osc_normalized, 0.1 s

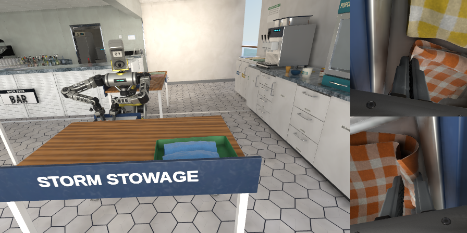R 231 -175 721, -9 20 -98, -100 2 9, 15. L 232 -86 713, -1 -26 -97, 100 -2 0, 2. Base. Camera 1818 557 1377, -93 -4 -38, -2 100 -6

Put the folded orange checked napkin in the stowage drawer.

[-0.013, -0.009, 0.049, 0.003, 0.065, 0.000, 0.72, 0.000, 0.000, 0.000, 0.000, 0.000, 0.000, 1.00, 0.000, 0.000, 0.000]
